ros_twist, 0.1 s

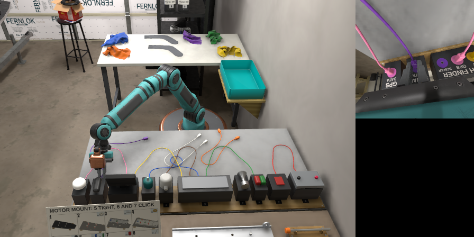R 940 -441 60, 60 7 -80, -13 99 0, 13. Camera 1807 1 1209, -76 -6 -65, -9 100 1

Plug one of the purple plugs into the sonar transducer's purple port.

twist: {linear: {x: 0.006, y: 0.006, z: 0.004}, angular: {x: 0.00, y: 0.00, z: 0.00}}
gripper: {position: 0.000}
